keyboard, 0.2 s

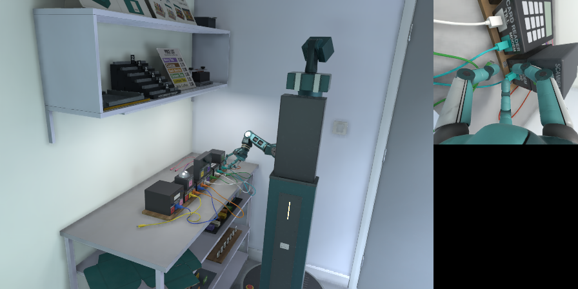R 106 756 1970, -68 73 10, -26 -37 89, 28, tips 0 -22 152, 19 11 153, -20 11 153. Base. Camera 1671, 1 30 95, 100 -4 0

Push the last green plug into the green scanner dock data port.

> a10 f10 s9 j1 x1
